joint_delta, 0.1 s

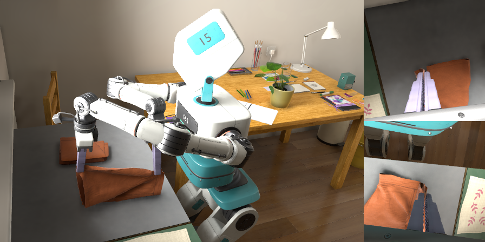R joints 97 12 -78 119 -83 84 -68, 282 69 895, 1 26 -97, 5 97 26, 4. L joints 117 15 -104 65 114 -87 45, 568 71 972, 12 -8 -99, -6 -100 7, 3. Torso joints 234. Base. Camera 670 1104 1739, -36 -80 -49, -92 37 8

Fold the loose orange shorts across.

R505489499491502504500499 L501506500498501495495501 B500500500
